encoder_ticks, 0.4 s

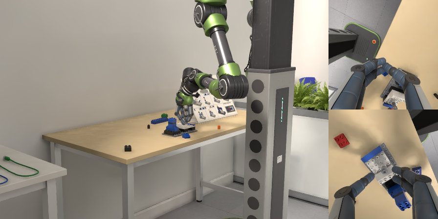R joints -48 0 108 -36 -96 -112, 385 28 870, -4 2 -100, -88 48 5, 38, tips 0 -28 146, 12 27 147, -12 27 147. L joints -27 -43 140 -30 -70 -129, 253 192 882, 0 0 -100, 94 35 0, 0, tips 0 6 144, 12 -3 146, -12 -3 146. Torso joints 661. Base. Camera -1076 1775 1310, 67 -72 -17, -73 -68 0
1504,2049,3271,1633,953,777,38,0,-28,146,12,27,147,-12,27,147,1741,1564,3636,1704,1250,579,0,0,6,144,12,-3,146,-12,-3,146,661,0,0,2048

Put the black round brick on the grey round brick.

1566,2188,3143,1671,1050,637,38,0,-29,146,12,28,147,-12,28,147,1741,1564,3635,1704,1250,579,0,0,6,144,12,-1,145,-12,-1,145,661,0,0,2048
